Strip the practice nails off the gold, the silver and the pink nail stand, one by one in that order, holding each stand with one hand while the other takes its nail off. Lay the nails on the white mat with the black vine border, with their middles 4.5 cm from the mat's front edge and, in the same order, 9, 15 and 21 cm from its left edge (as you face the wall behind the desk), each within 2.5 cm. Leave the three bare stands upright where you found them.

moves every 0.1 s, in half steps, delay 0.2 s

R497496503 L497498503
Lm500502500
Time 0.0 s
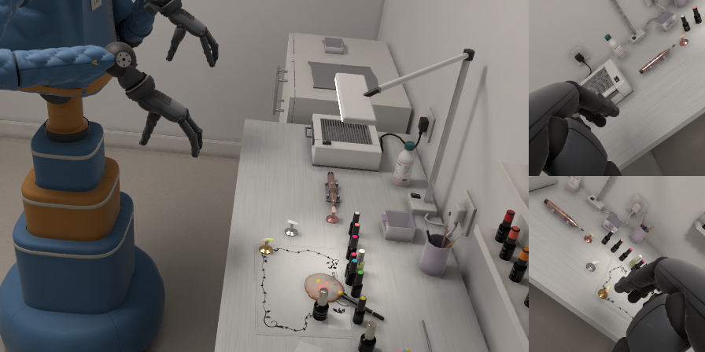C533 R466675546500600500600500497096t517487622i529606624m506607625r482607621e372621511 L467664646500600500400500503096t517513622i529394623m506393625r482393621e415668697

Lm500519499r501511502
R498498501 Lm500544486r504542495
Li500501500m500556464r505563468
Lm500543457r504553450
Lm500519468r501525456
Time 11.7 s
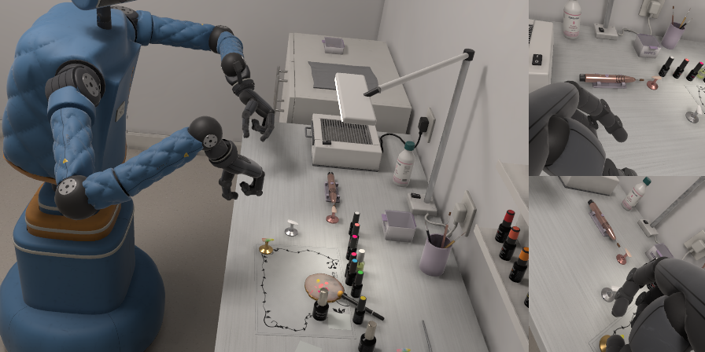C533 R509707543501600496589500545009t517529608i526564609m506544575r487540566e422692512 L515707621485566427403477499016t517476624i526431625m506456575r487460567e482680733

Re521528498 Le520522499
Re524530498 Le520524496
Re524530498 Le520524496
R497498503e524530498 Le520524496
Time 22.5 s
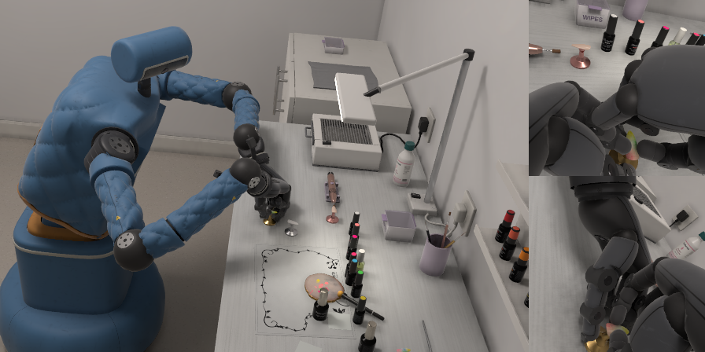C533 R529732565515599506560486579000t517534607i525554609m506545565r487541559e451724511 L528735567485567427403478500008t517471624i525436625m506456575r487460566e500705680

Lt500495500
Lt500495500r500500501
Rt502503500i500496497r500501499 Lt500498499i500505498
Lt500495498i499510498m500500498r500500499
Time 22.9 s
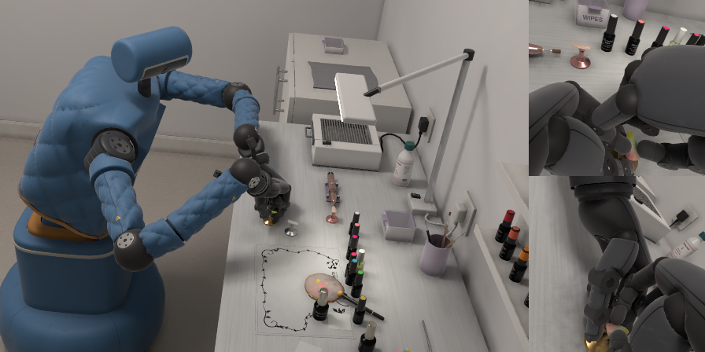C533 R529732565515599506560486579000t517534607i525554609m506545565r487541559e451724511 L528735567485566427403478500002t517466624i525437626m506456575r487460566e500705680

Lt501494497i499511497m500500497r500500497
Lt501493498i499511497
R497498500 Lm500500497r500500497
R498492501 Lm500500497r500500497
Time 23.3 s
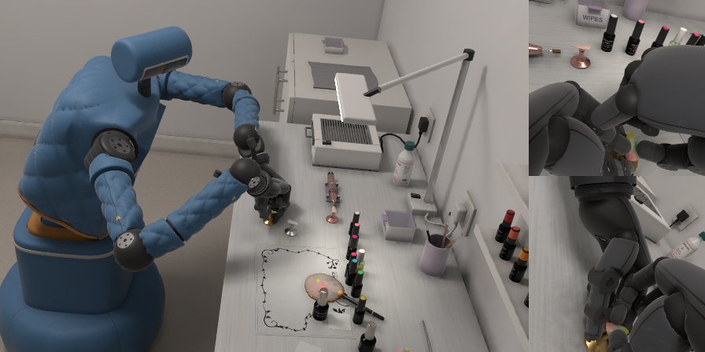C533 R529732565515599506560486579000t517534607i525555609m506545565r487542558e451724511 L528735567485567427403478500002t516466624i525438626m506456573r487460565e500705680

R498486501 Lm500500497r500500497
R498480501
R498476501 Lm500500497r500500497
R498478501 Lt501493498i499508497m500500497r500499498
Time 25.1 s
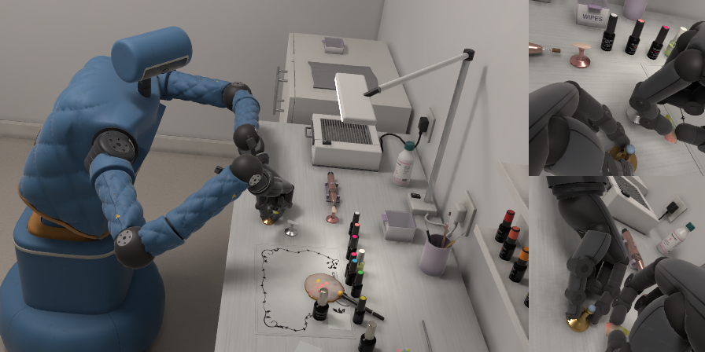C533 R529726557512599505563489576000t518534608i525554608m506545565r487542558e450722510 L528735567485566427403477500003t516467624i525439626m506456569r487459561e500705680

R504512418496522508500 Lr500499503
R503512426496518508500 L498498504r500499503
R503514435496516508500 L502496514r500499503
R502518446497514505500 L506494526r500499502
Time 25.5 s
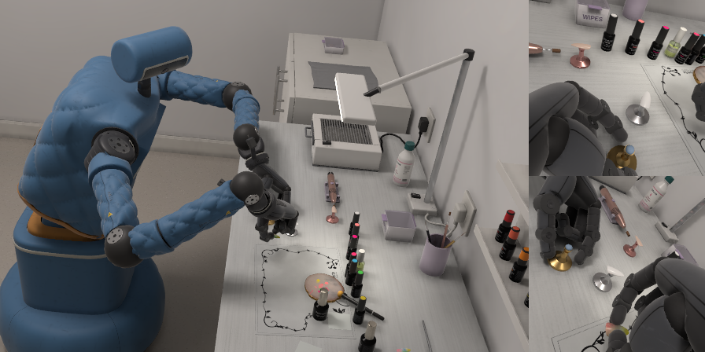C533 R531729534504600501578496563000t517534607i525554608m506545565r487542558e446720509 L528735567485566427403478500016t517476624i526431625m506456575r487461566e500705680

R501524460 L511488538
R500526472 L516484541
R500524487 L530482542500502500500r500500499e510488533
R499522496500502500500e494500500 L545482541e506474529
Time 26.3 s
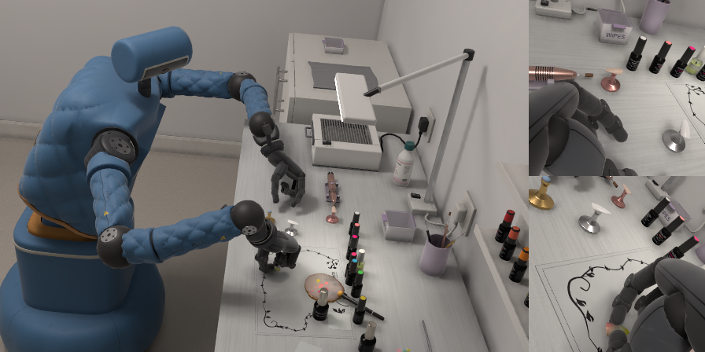C533 R531739519500600499584500554000t517534607i525554608m506545565r487542558e442720508 L540731581485566427403478500016t517477624i526431625m506456575r487459567e503701692

L523492515
L505494506
hold
hold
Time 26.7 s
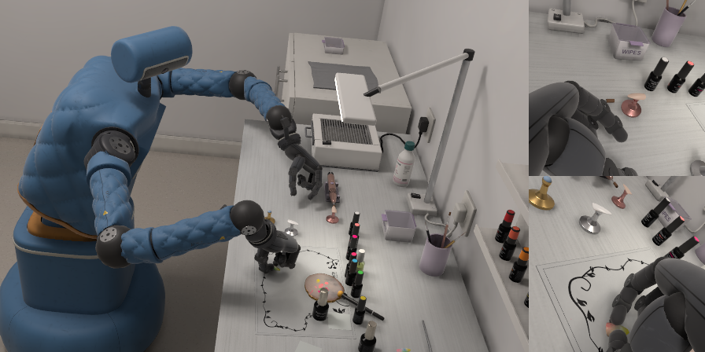C533 R531739520500600499584500554000t517534607i525554608m506545565r487542558e442720508 L550729586484566427403477500016t517476624i526431625m506456575r487459566e504701695

Rt500502499i500498499
Rt500501500i500499500
Rt500499500i500501500
Rt500498500i500502500
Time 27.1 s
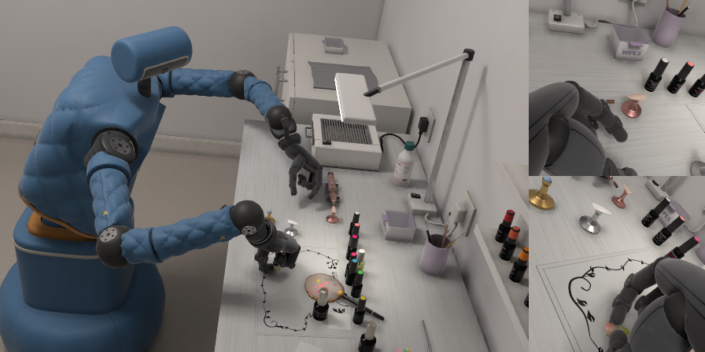C533 R531739520500600499584501554000t517534607i525554608m506545565r487542558e442720508 L550729586484566427403477500016t517476624i526431625m506456575r487459566e504701695

Rt500497500i500503500
Rt500497500i500503500
R498496501t500493502i501508500m500500501r500499501
Rt500495501i501509501m500499505r500499505
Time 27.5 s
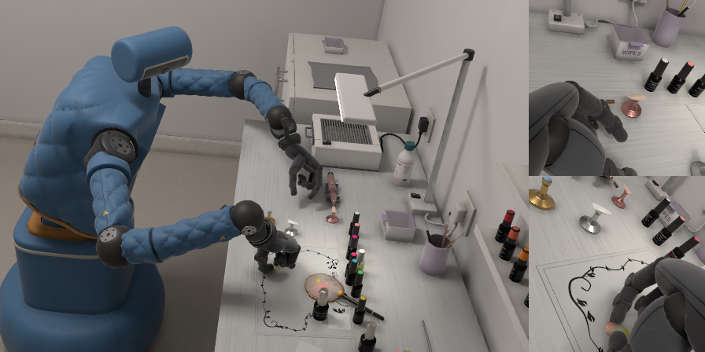C533 R531739520500600499584501555002t517532607i525556608m506545565r487542558e442720508 L550729586484566427403477500016t517476624i526431625m506456575r487459566e504701695

Rt500495501m500499507r500498506
Ri500502500m500499507r500499506
Rt500498500r500499504
Rt500501500m500500503r500500503
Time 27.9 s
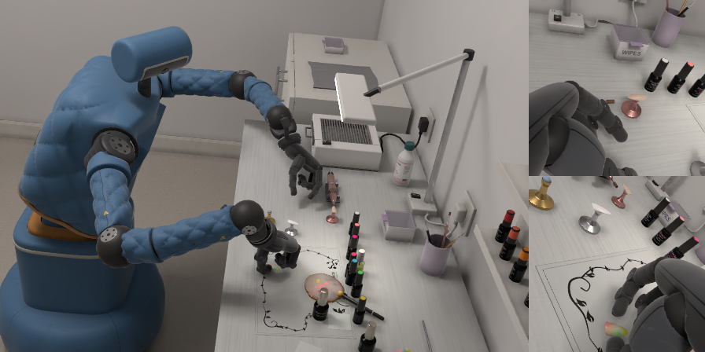C533 R531739520500600499584501554010t517527608i526564609m506544570r487541562e442720508 L550729586484566427403477500016t517476624i526431625m506456575r487459566e504701695

Rt501504499i500497499m500500499r500501500
Rm500500497r500500497
R497494503i500497499r500500497
R498482504t499499501i500502501m500500502r500499502
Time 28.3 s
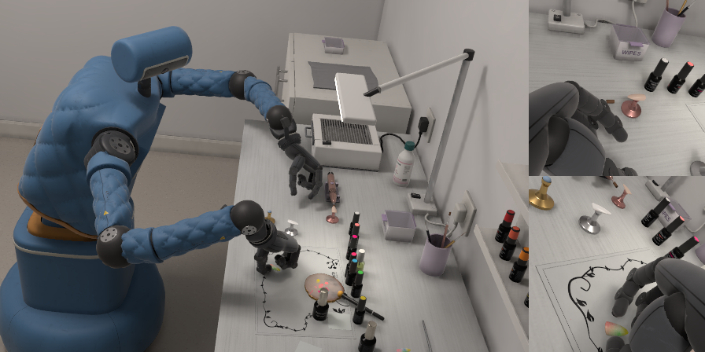C533 R531739520500600499584501554009t518528607i525563608m506544573r487541566e442720508 L550729586484566427403477500016t517476624i526431625m506456575r487459566e504701695

R498468510500498500500t499499501r500500503
R496462527502494499500
R496462545502492499500
R494466565502488499500
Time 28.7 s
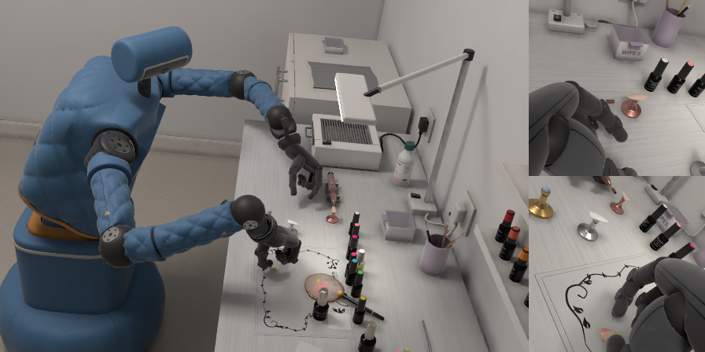C533 R531735521500600500583500556008t517529608i525564609m506544574r487540566e443719508 L550729586484566427403477500016t517476624i526431625m506456575r487459566e504701695

R493470582502484499500
R491474589503484497500
R492478593503482497500
R494480592503482497500
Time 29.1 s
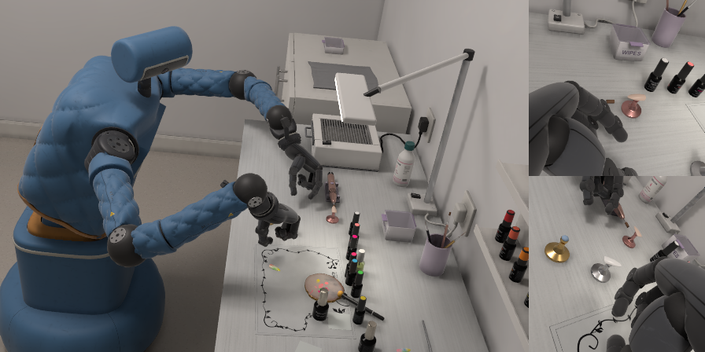C533 R531730533501600501578499562009t517529608i526564609m506544574r487540566e448720509 L550729586484566427403477500016t517476624i526431625m506456575r487459566e504701695

R494482586503484497500
R492484572503488497500
R492486556502492499500e525500511
R496490532
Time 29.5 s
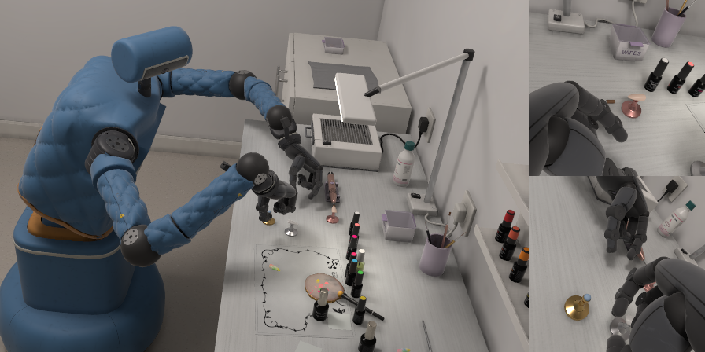C533 R529725555503600503569496573009t517529608i526564609m506544574r487540566e454722512 L550729586484566427403477500016t517476624i526431625m506456575r487459566e504701695

hold
hold
hold
R498510513500498500500
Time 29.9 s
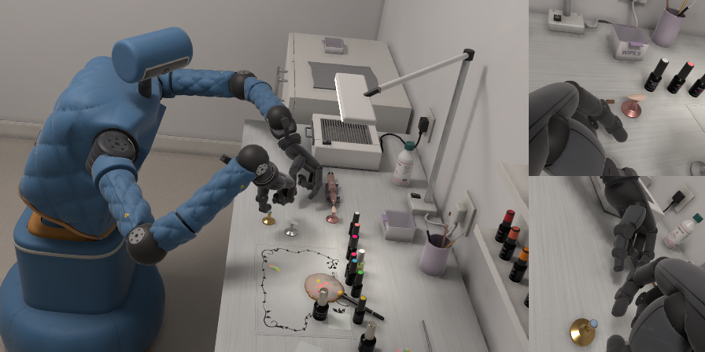C533 R529724561503600503567496574009t517529608i526564609m506544574r487540566e457721513 L550729586484566427403477500016t517476624i526431625m506456575r487459566e504702695

R498524523503498500500
R498528523
R497526515
R498524510
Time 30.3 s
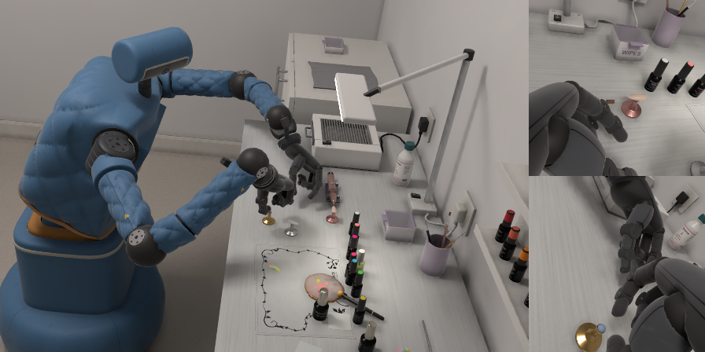C533 R529728563502600505566495575009t517529608i526564609m506544574r487540566e457723513 L550729586484566427403477500016t517476624i526431625m506456575r487459566e504701695

R498518504
R498510501
R498500501
hold
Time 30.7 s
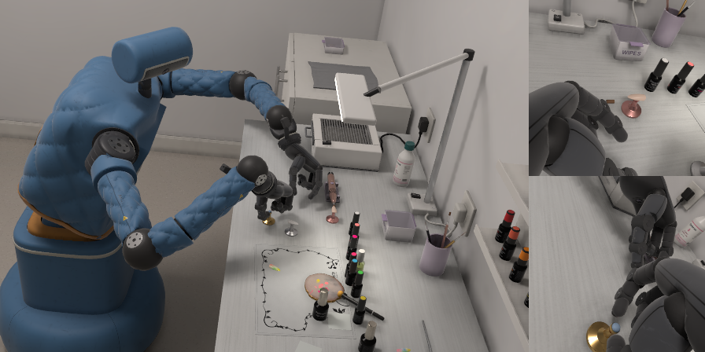C533 R529733565503600505566495575009t517529608i526564609m506544574r487540566e455725513 L550729586484566427403477500016t517476624i526431625m506456575r487459566e504702695

hold
Rt500503500i500498500
Rt500506500i499495500
Rt500505500
Ri499495500
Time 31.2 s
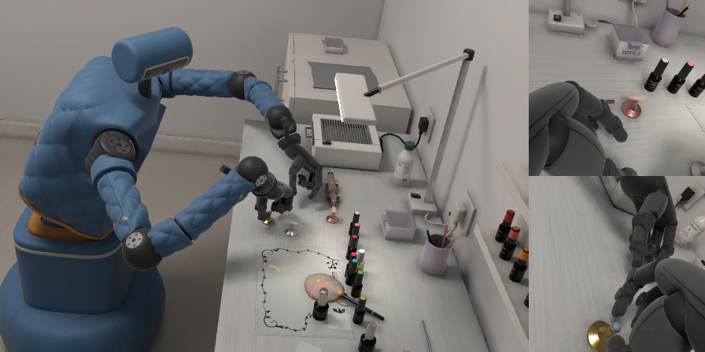C533 R529733565503600505566495575008t517529608i526564609m506544574r487540566e455725513 L550729586484566427403477500016t517476624i526431625m506456575r487459566e504702695

Ri499495500
Rt500501500i499495500
Rt500502500i500499500
Rt501500499i500499499
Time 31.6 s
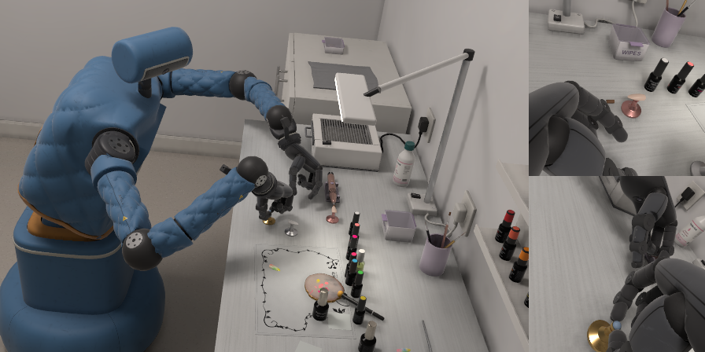C533 R529733565503600505566495575000t517534608i525558609m506544574r487540566e455725513 L550729586484566427403477500016t517476624i526431625m506456575r487459566e504702695

Rt501502498i500497498m500500497r500500497
hold
Rt501504498i500496498m500500497r500500497
R496488495t500504499i500497499m500500497r500500497
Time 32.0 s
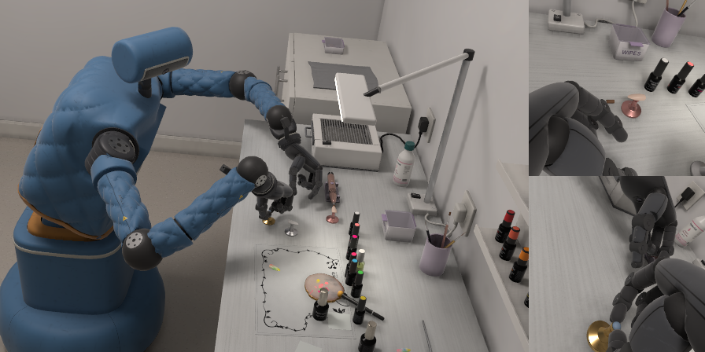C533 R529733565503600505566495575000t517534607i525556609m506544574r487540566e455725513 L550729586484566427403477500016t517476624i526431625m506456575r487459566e504702695

R497480487m500500497r500500497
R497480471m500500497r500500497
R495486457i500496498m500500497r500500497
R493490445
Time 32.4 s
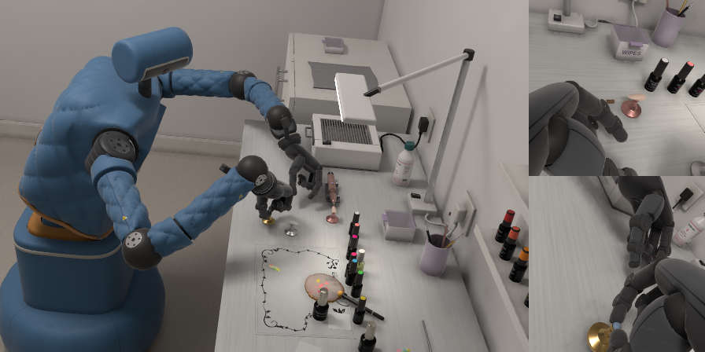C533 R529732564503600505566495575000t517535607i525555609m506544570r487540562e455724513 L550729586484566427403477500016t517476624i526431625m506456575r487459566e504702695

R494492440m500500497r500501498
R494496440
R495498444
R496498451
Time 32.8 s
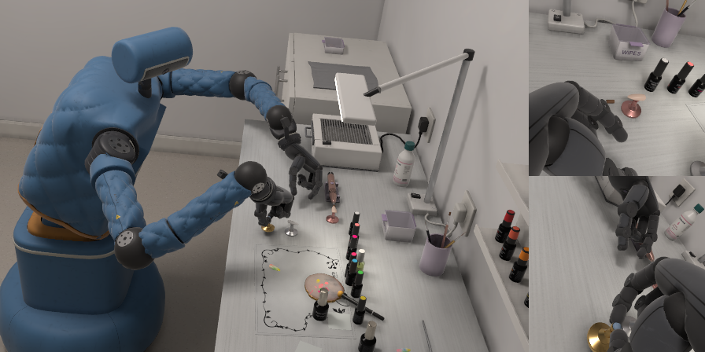C533 R528730552503600505566494575000t516535607i525555609m506544566r487541559e450722511 L550729586484566427403477500016t517476624i526431625m506456575r487459566e504702695

R495500457
R493504464
R494506471
R497508481
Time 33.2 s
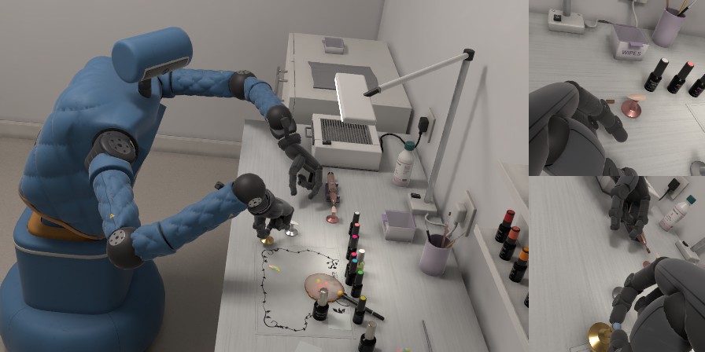C533 R527730540503600505566494575000t516535607i525555609m506544565r487541558e447721509 L550729586484566427403477500016t517476624i526431625m506456575r487459566e504702695

R498510491
R497506497
hold
hold
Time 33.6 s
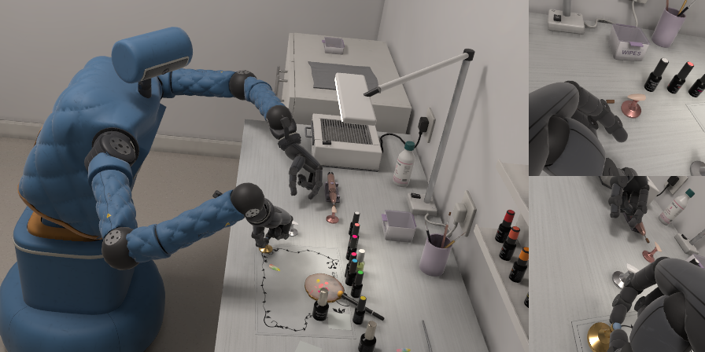C533 R527733536503600505566494575000t516535607i525555609m506544565r487541558e445721508 L550729586484566427403477500016t517476624i526431625m506456575r487459566e504702695

hold
Rt501502499i500498499
Rt501500500i500499500
Rt500499500i500501500
Rt500498500i500502500
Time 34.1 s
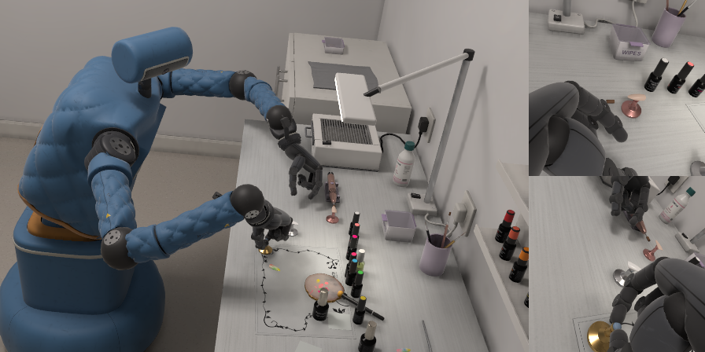C533 R527733535503600505566495575000t516535607i525555609m506544565r487541558e444721508 L550729586484566427403477500016t517476624i526431625m506456575r487459566e504702695

Rt500498500i500503500
Rt500497500i500503500
Rt501494500i501507500m500500504r500499503
Rt501496500m500500506r500499505
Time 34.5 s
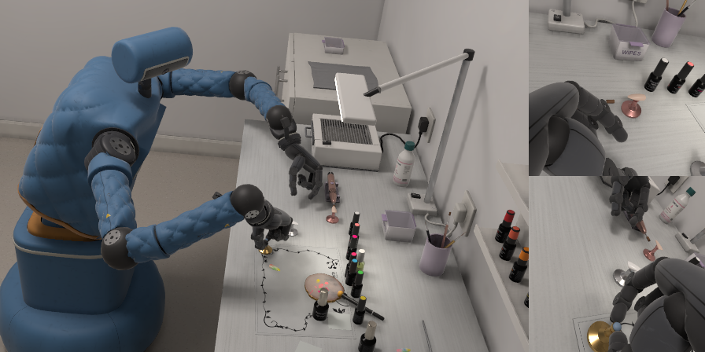C533 R527733535503600505566495575002t516533607i525557609m506544565r487541558e444721508 L550729586484566427403477500016t517476624i526431625m506456575r487459566e504702695

Rm500499507r500499506
Rm500500506r500500505
Rr500500504
hold
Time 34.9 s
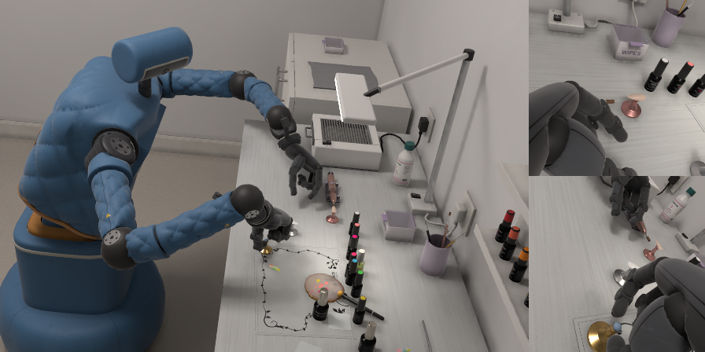C533 R527733535503600505566495575009t517528607i525564609m506543572r487540563e444721508 L550729586484566427403477500016t517476624i526431625m506456575r487459566e504702695

hold
Rm500500501
R500490503
R501474504
R509464514500500497500
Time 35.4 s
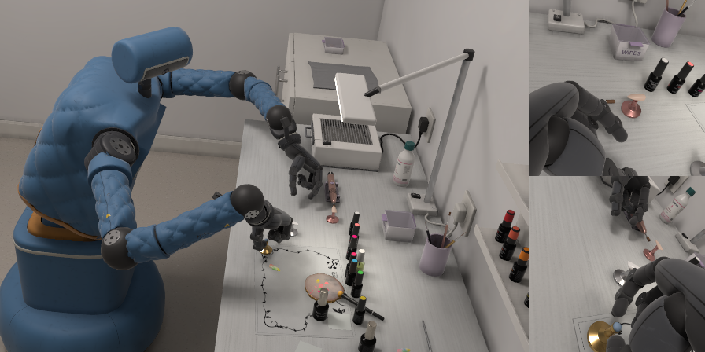C533 R527733535503600505566495575009t517528607i526564609m506544574r487540566e444721508 L550729586484566427403477500016t517476624i526431625m506456575r487459566e504702695

R523460525500502494500e541496515
R538462539502504493500
R550466550502506493500
R551474551502506493500
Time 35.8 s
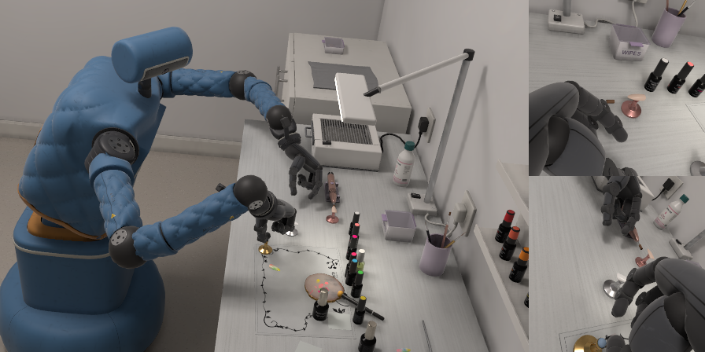C533 R530727538504600505567493574009t517528607i526564609m506543575r487540566e449721510 L550729586484566427403477500016t517476624i526431625m506456575r487459566e504701695

R544478546502504493500
R529484531500502494500
R512492514
hold
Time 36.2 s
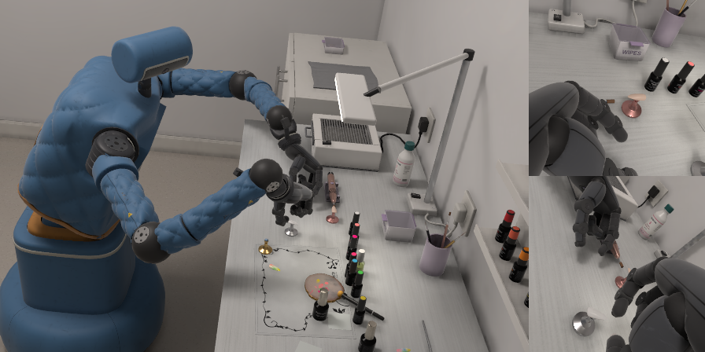C533 R541722548509599507569489572009t517528607i526564609m506543575r487540566e461721515 L550729586484566427403477500016t517476624i526431625m506456575r487459566e504701695

hold
R497512515
R498528528500498500500
R499536527
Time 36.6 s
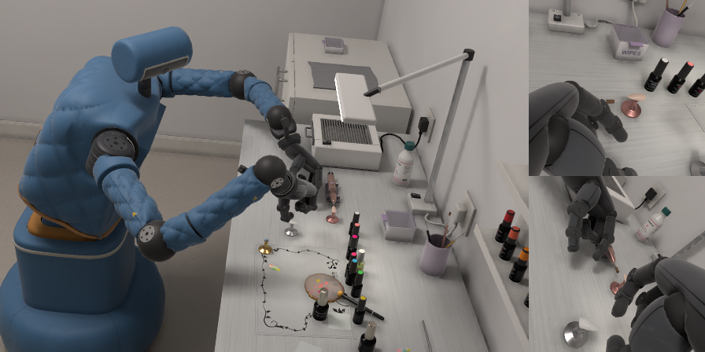C533 R543721550510599506569488571009t517528607i526564609m506543575r487540566e463721516 L550729586484566427403477500016t517476624i526431625m506456575r487459566e504701695

R498534520500498497500
R498530513
R497522505
R497510503
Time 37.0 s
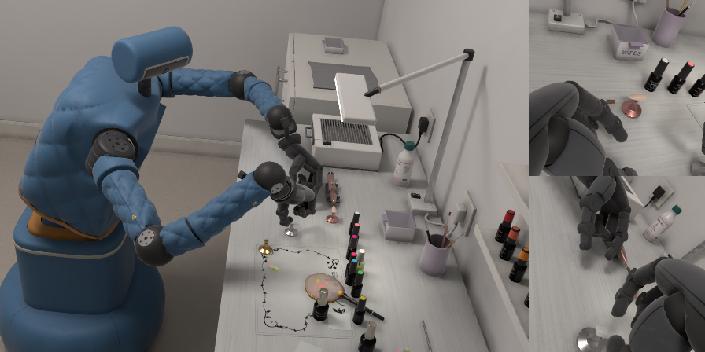C533 R543729555511599507568488572009t517528607i526564609m506543575r487540566e461725516 L550729586484566427403477500016t517476624i526431625m506456575r487459566e504701695

hold
hold
R498496501t500502500i500497500
Rt500505500i500495500
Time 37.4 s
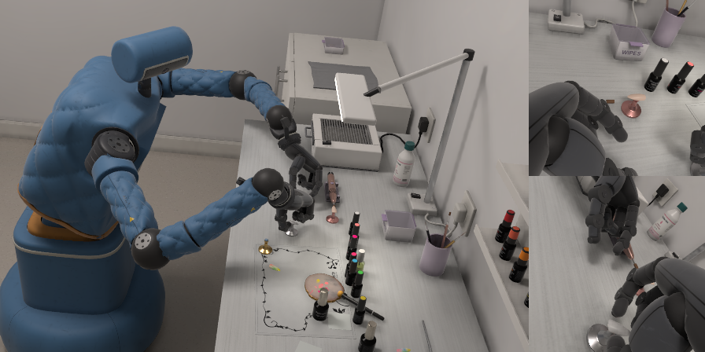C533 R543732555511599507568487572009t517528607i526564609m506543575r487540566e459726515 L550729586484566427403477500016t517476624i526431625m506456575r487459566e504701695

hold
Ri500495500
Rt500502500i500495500
Ri500495500
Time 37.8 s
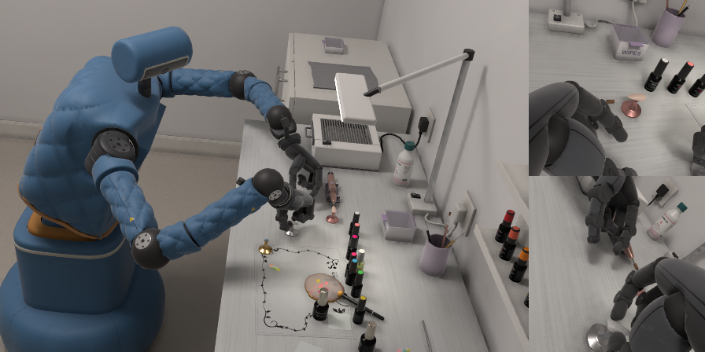C533 R543732555511599507568487572003t517533607i525559609m506543575r487540566e459726515 L550729586484566427403477500016t517476624i526431625m506456575r487459566e504701695

Rt500498499i500499499
Rt501501499i500498498m500500498r500500498
R500496503t501502498m500500497r500500497
R501488507t501504499i500497499
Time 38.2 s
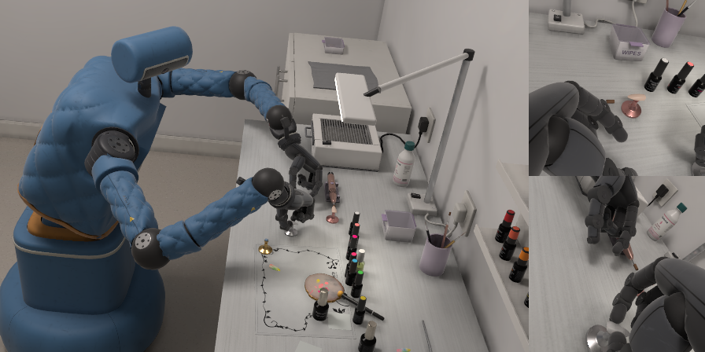C533 R543732555511599507568487572001t517532608i525556609m506543575r487540566e459726515 L550729586484566427403477500016t517476624i526431625m506456575r487459566e504701695

R502480514500498500500t500504499m500500497r500500497
R505480527500494500500i500497499m500500497r500500497
R508486538500492500500i500497499m500500497
R512494542498492501500t501503499m500500497r500500497
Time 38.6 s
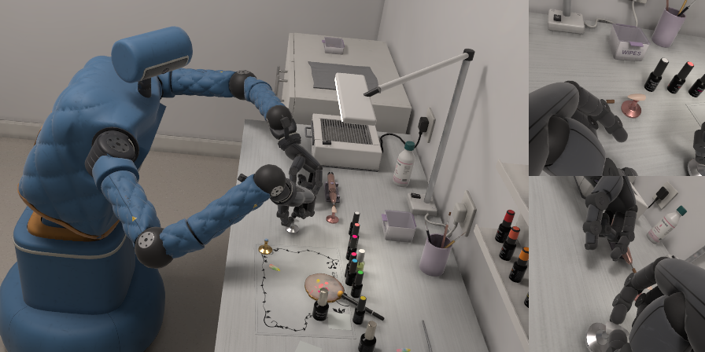C533 R543730557511599507567487573000t517534607i525555608m506544571r487540563e461726516 L550729586484566427403477500016t517476624i526431625m506456575r487459566e504701695

R511496541500492500500i500496498m500500497
R510500536500494500500m500500497r500501498
R506506529500494500500
R504510520
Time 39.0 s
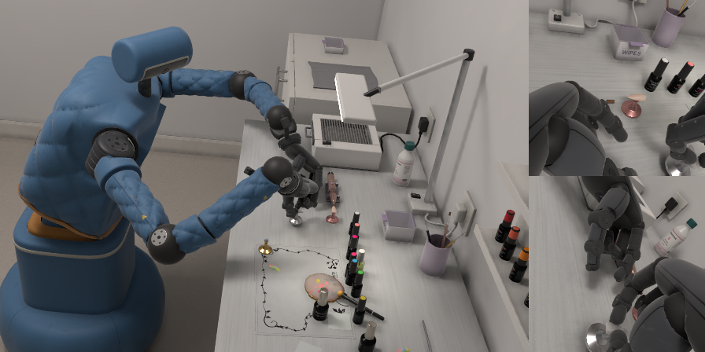C533 R546729566510599508562488577000t517534607i525555608m506544567r487540559e467726520 L550729586484566427403477500016t517476624i526431625m506456575r487459566e504701695

R502512512t501504499m500501499r500501499
hold
R497502503
hold
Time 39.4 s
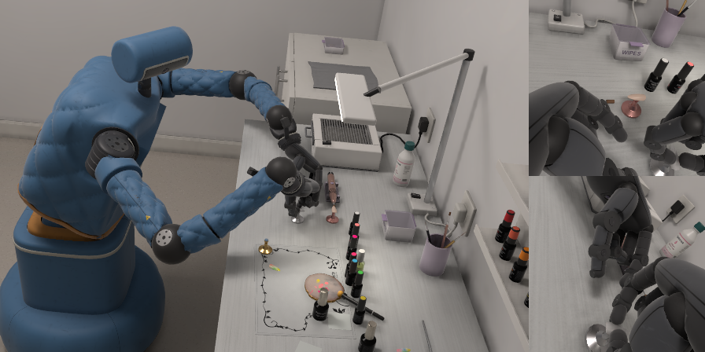C533 R547732569510599508561488578000t517535607i525555609m506544566r487542558e470727522 L550729586484566427403478500016t517476624i526431625m506456575r487459566e504701695

L498498501
L499500498
L494506484
L491514468
L489518459
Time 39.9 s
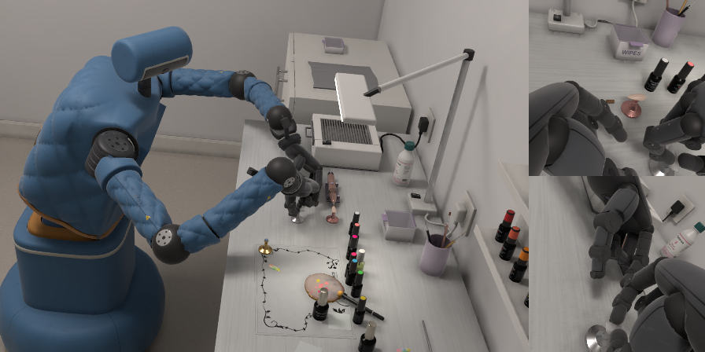C533 R547732569510599508561488578000t517535607i525555609m506545565r487542558e470727522 L550729586484566427403477500016t517476624i526431625m506456575r487459566e504702694

L490518464
L491514468
L491510471499498498500
L491506476
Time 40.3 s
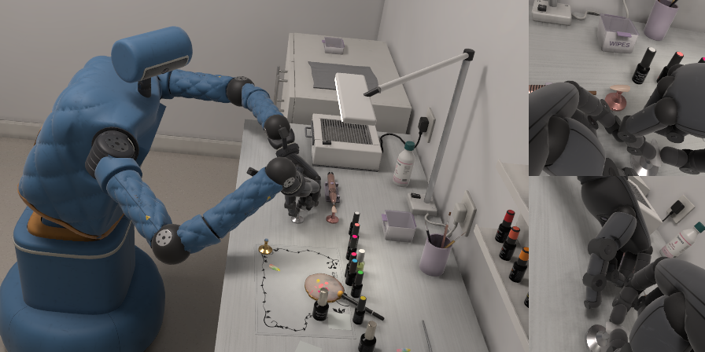C533 R547732569510599508561488578000t517535607i525555609m506545565r487542558e470727522 L548733578484566427403477501016t517476624i526431625m506456575r487459566e502704686

L493502482
L495500491
hold
hold
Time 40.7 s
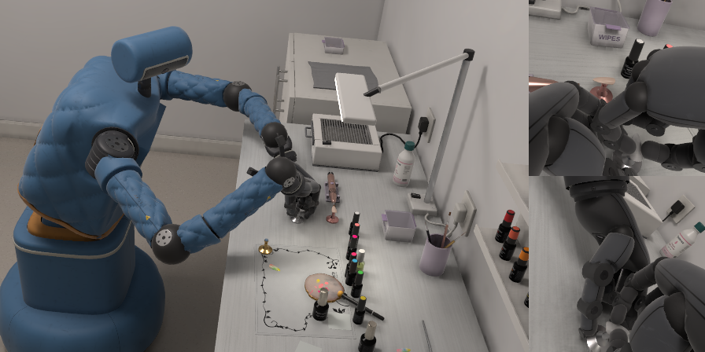C533 R547732569510599508561488578000t517535607i525555609m506545565r487542558e470727522 L547735572485566427402478500016t517476624i526431625m506456575r487459566e500705681

Lt500497500i500502500
Lt500495500i500504500
hold
Lt500495500i500504500
Lt500496500i500504500
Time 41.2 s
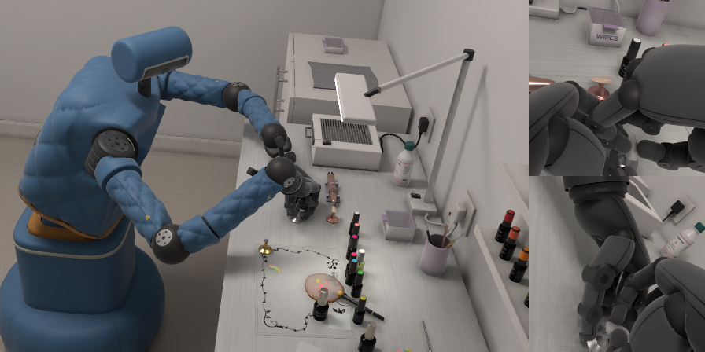C533 R547732569510599508561488578000t517535607i525555609m506545565r487542558e470727522 L547735572485566427402478500012t517474624i525433625m506456575r487459566e500705680

Lt500496500i500504500
Lt500496500i500504500
Lt499495500i500499500
Lt499495500i500499500
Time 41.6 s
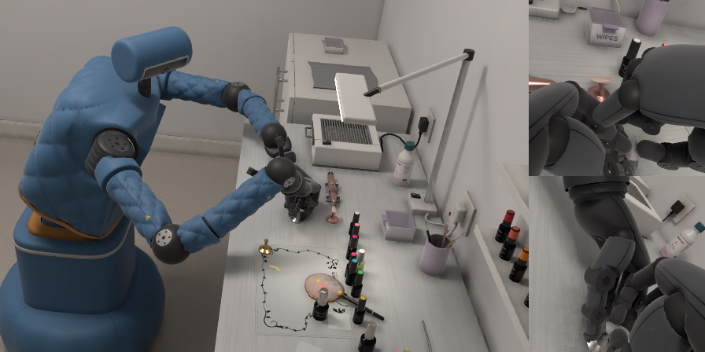C533 R547732569510599508561488578000t517535607i525555609m506545565r487542558e470727522 L547735572485566427402478500005t517468624i525437625m506456575r487459566e500705680

Lt500498499i500503499
Lt500495498i499508498m500500498r500500499
Lt500495498i499509498m500500497r500500497
hold
R497496500 Lm500500497r500500497
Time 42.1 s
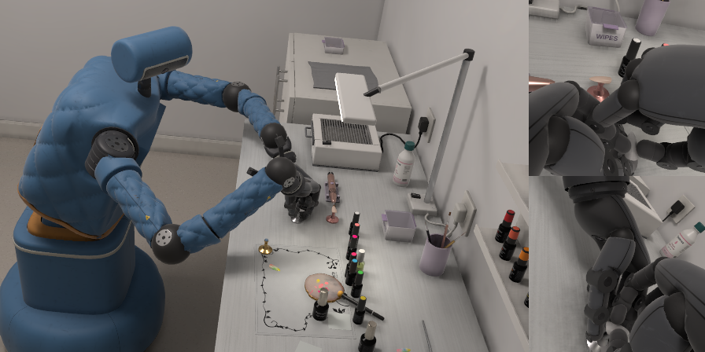C533 R547732569510599508561488578000t517535607i525555609m506545565r487542558e470727522 L547735572485566427402478500002t517465623i525437625m506456574r487459566e500705680

R497490500 Lm500500497r500500497
R498484501 Lm500500497
R498476501 Lm500500497r500500497
R498476501e507488502 Lt500495498i499506498m500500497
